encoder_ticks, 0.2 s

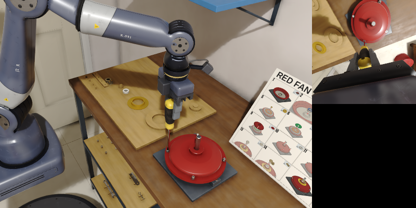R joints 36 30 72 0 79 -28, 449 -277 215, 0 1 -100, -13 -99 -1, 31. Torso joints 498. Base. Camera 52 -738 715, 46 63 -62, 82 -57 3
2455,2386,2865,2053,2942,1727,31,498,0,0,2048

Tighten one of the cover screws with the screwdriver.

2458,2386,2869,2053,2935,2070,22,498,0,0,2048
